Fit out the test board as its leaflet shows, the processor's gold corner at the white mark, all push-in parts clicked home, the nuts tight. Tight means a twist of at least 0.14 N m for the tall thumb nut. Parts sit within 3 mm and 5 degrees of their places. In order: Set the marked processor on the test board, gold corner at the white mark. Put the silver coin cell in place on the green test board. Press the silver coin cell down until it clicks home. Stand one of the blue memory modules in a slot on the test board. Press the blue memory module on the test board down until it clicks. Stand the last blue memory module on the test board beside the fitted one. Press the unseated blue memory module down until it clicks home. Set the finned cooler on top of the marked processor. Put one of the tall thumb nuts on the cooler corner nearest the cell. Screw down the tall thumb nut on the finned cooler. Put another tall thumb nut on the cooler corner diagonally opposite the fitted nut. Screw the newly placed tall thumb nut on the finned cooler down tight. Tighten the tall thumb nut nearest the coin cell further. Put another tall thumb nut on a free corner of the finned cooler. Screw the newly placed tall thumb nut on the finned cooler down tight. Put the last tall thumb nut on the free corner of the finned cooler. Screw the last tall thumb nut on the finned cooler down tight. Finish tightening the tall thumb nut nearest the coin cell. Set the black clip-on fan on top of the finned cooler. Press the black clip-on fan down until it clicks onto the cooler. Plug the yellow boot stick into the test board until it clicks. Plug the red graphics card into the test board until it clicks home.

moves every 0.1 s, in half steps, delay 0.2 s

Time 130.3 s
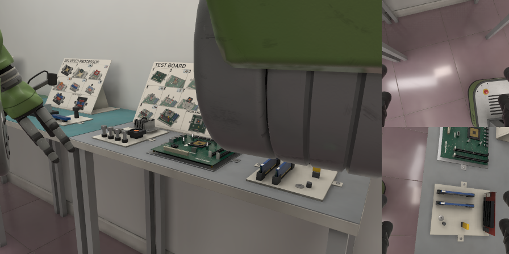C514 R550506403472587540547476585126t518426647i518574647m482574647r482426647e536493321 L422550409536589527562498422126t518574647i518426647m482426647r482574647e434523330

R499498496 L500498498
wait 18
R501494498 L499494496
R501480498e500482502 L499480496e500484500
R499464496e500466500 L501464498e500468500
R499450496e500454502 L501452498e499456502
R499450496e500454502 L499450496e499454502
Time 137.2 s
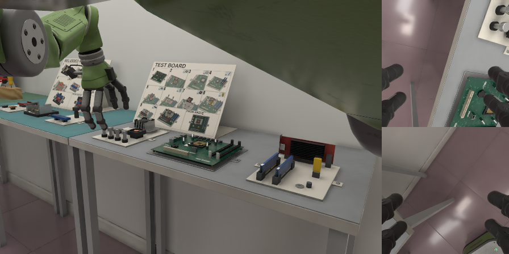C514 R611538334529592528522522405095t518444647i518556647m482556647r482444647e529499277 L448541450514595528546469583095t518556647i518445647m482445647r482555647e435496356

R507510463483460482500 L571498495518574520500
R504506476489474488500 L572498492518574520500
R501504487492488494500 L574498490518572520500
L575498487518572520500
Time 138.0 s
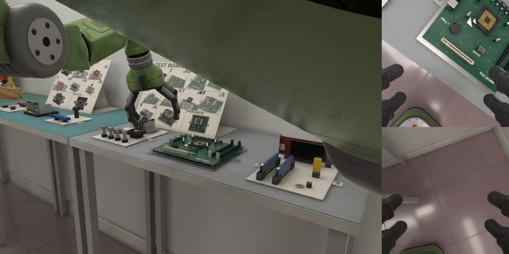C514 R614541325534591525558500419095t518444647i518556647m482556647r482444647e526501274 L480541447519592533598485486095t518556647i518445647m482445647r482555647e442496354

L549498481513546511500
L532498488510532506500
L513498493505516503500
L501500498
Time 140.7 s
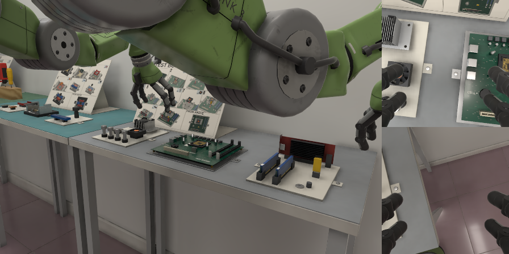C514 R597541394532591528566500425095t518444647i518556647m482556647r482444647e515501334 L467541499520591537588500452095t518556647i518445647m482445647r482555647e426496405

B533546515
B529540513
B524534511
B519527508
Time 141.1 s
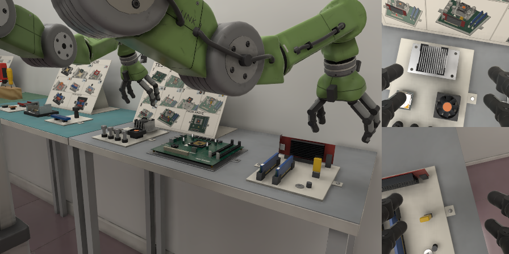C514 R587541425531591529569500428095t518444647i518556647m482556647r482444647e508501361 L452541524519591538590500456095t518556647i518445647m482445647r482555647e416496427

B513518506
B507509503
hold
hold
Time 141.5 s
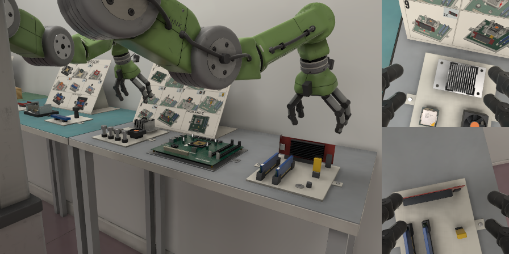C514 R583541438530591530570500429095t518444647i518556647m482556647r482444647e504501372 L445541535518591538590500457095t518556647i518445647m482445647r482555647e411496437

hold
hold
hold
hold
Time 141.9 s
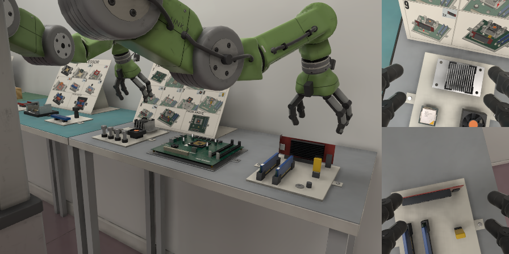C514 R583541436530591530570500429095t518444647i518556647m482556647r482444647e504501372 L446540533518590539590501457095t518556647i518445647m482445647r482555647e411496437

hold
hold
hold
hold
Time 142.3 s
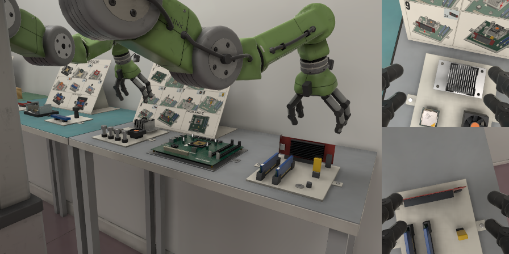C514 R583541437530591530570500429095t518444647i518556647m482556647r482444647e504501372 L446541534518591538590500457095t518556647i518445647m482445647r482555647e411496437

E489504
E464513
E432525
E407534
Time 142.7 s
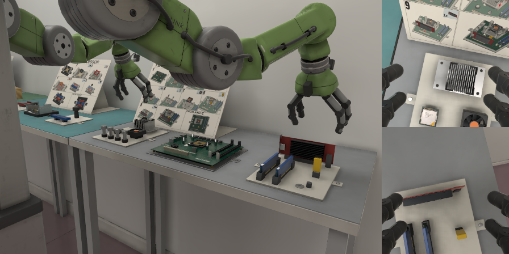C514 R583541437530591530570500429095t518444647i518556647m482556647r482444647e504501372 L446541534518591539590500457095t518556647i518445647m482445647r482555647e411496437

E399537
E414531
E445520
hold
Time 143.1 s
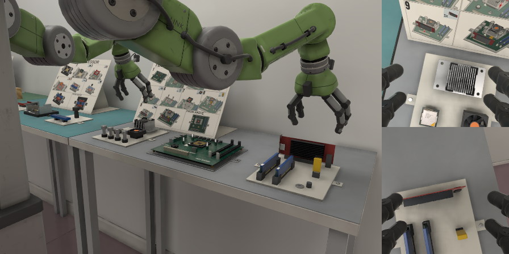C514 R583541437530591530570500429095t518444647i518556647m482556647r482444647e504501372 L446541534518591538590500457095t518556647i518445647m482445647r482555647e411496437

hold
hold
hold
hold
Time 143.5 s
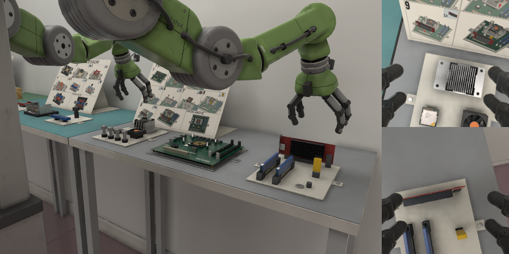C514 R583541437530591530570500429095t518444647i518556647m482556647r482444647e504501372 L446541534518591538590500457095t518556647i518445647m482445647r482555647e411496437

hold
Rt500504500i500497500m500497500r500503500 L498500497497486495500t500493500i500504500m500504500r500496500
Rt500509500i500491500m500491500r500509500 L494504495490470490500t500488499i500509500m500509500r500491500
Rt500512499i500488499m500488499r500512499 L491508491484450482500t500486496i500512499m500512499r500488499
Ri500488496m500488496r500512496 L489512491479434478500t500492497i500512495m500512495r500488495
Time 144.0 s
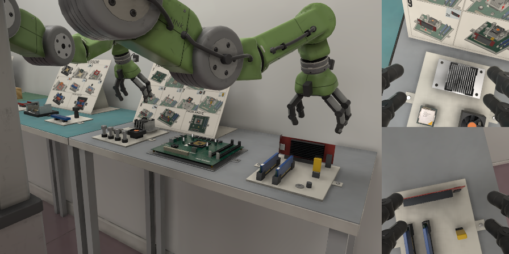C514 R583541437530591530570500429092t518446647i518554647m482554647r482446647e504501372 L446541534517591538593497464090t518552647i518446646m482446646r482554646e411496437

Rt500505498i500488490m500488490r500512490 L486512490478424476500t500496497i500513489m500513489r500487489
Rt500503496i500487485m500487485r500513485 L485512489478420476500t500496495i500513486m500513486r500487486
Rt500505494i500489488m500489488r500511488 L486514488477418477500t500492490i500511489m500511489r500489489
Rt500507491i500489493m500489493r500511493 L486512488478416479500t500489489i500503494m500503494r500497494
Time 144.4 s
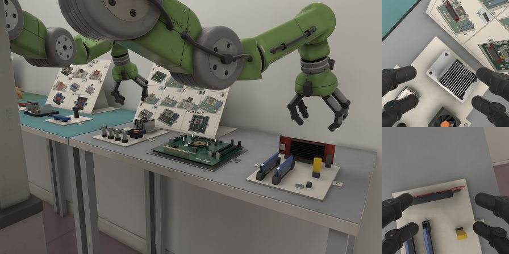C514 R583541437530591530570500429062t518458645i518536637m482536637r482464637e504501372 L443544531515594531595478522059t518540642i518465637m482465637r482535637e411497439

Rt500512488i500491498m500491498r500509498 L486512488479416481500t500491492i500503498m500502498r500497498
Rt500510491i500496500m500496500r500504500 L487512489480416482500t500494496i500502499m500502499r500498499
Rt500508495i500496500m500496500r500504500 L487512489480416482500t500495503i500512496m500513496r500488496
Rt500505498i500498500m500498500r500502500 L486512488480414485500t500508506i500502500m500502500r500498500
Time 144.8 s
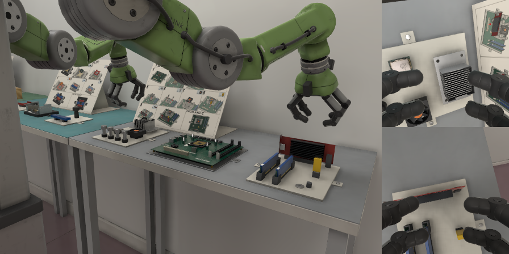C514 R583541437530591530570500429039t518470633i518525631m482525631r482475631e504501372 L440547529511596524559474576042t518528631i518471631m482470631r482529631e412499440

Rt500496502 L486512488481414487500t500500499e503500510
Rt500504498i500490496m500490496r500510496 L487512489482414488500e503498510
Rt500503499i500500499m500500499r500500499 L487514489483414490500
Rt500507497i500496498m500496498r500504498 L487514489484412492500
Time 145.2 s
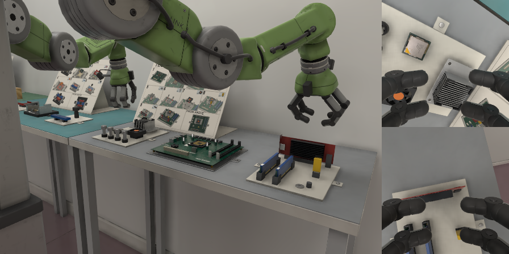C514 R583541437530591530570500429034t518471632i518521630m482521630r482479630e504501372 L438550527509598517499483599039t518529632i518474631m482473631r482526631e412499442

Rt500502500i500505502m500505502r500495502 L489514491484412494500
L490516493484414494500
L490524493488426496500
L489534491490440497500
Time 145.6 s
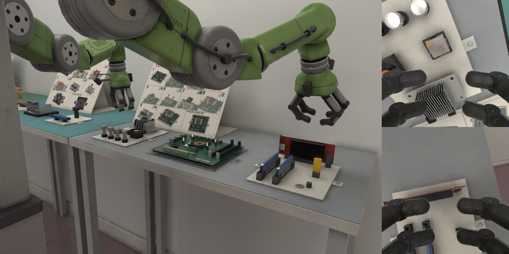C514 R583541437530591530570500429028t518477630i518522630m482522630r482478630e504501372 L435554525505599509438496579038t518527631i518473631m482473631r482527631e412501445

L491540491494464499500
L495538493
L497524495
L498508497
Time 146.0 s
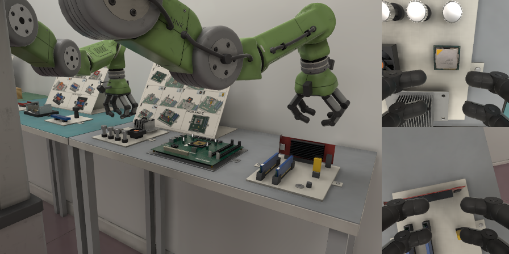C514 R583541437530591530570500429030t518477630i518523631m482523631r482477631e504501372 L434562523504600506418500558038t518527631i518473631m482473631r482527631e412504445

hold
hold
L498516501
L498534501
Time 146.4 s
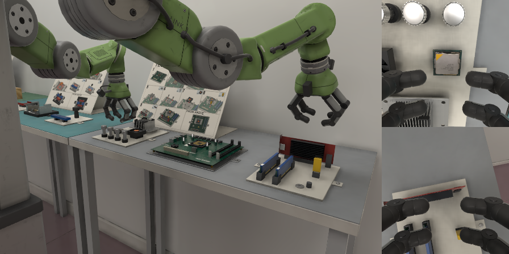C514 R583541437530591530570500429030t518477630i518523631m482523631r482477631e504501372 L434563523504600506418500558038t518527631i518473631m482473631r482527631e412504445

L498540501
L498532501
L499518498
hold
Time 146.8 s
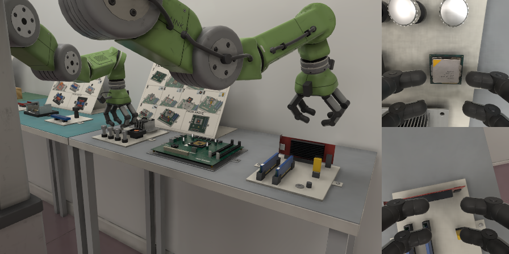C514 R583541437530591530570500429030t518477630i518523631m482523631r482477631e504501372 L433571524504600505419500558038t518527631i518473631m482473631r482527631e412507445

hold
L499498498t500497500i500503500m500503500r500497500
Lt500495500i500505500m500505500r500495500
Li500505500m500505500r500495500
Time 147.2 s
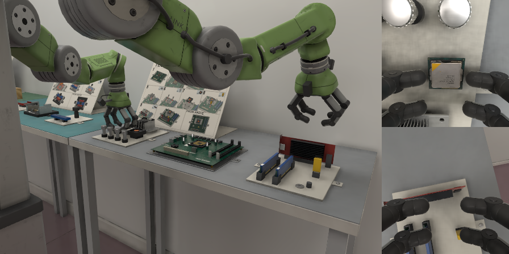C514 R583541437530591530570500429030t518477630i518523631m482523631r482477631e504501372 L433572524504600506419500558037t518527631i518473631m482473631r482527631e412507445

Lt500497500i500505500m500505500r500495500
Lt500498500i500505500m500505500r500495500
Lt500498500i500505500m500505500r500495500
Lt500497500i500505500m500505500r500495500
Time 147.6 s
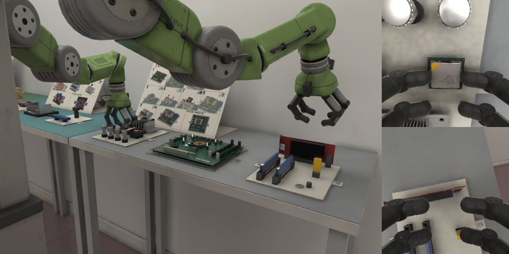C514 R583541437530591530570500429030t518477630i518523631m482523631r482477631e504501372 L433572524504600506418500558027t518522631i518479631m482479631r482521631e412507445

Lt500502500i500500499m500505500r500495500
Li500499500m500505500r500495500
Lm500505500r500495500
Lm500505500r500495500
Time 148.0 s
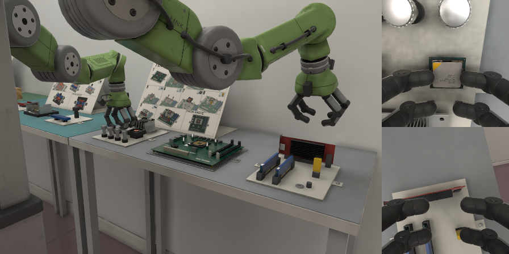C514 R583541437530591530570500429030t518477630i518523631m482523631r482477631e504501372 L433571524504600506418500558025t518522631i518481631m482484631r482516631e412507445

Lm500505500r500495500
Lm500505500r500495500
Lm500505500r500495500
Lm500505500r500495500
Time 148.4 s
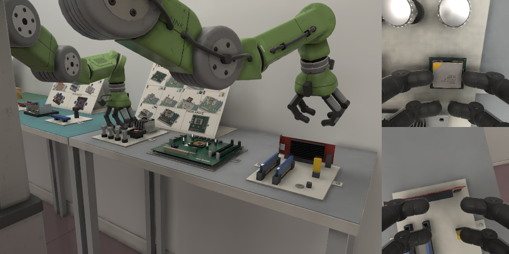C514 R583541437530591530570500429030t518477630i518523631m482523631r482477631e504501372 L433572524504600506418500558027t518524631i518480631m482490631r482509631e412507445

Lt500494499i500503499m500502499r500498499
Lt500492498i500507497m500505497r500495497
Lt500492500i500505500m500503500r500497500
Lt500496500i500503499m500503499r500497499
